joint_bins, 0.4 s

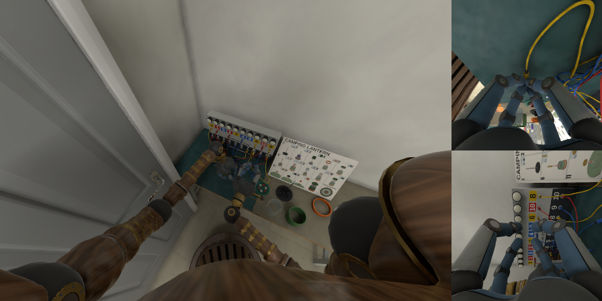R joints -27 -26 -8 109 -96 -71 -38, 496 -241 215, 81 -59 0, 42 57 -71, 35, tips 0 -27 179, 27 0 179, 0 28 179, -27 0 179. L joints 6 26 -53 75 42 -88 -129, 543 -134 42, -23 -30 -93, 96 7 -26, 0, tips 0 9 179, 15 -2 179, 2 -8 178, -10 -1 179. Torso joints 549. Base. Head -10 54. Camera 106 -14 983, 57 -11 -81, -18 -98 0

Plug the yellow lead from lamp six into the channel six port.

128 128 128 128 128 128 128 46 128 128 128 128 128 128 128 128 128 128 128 128 129 128 128 129 128 127 128 0 128 128 128 128 128 128 128 128 128 128 128 128 128 128 128 128 128 128
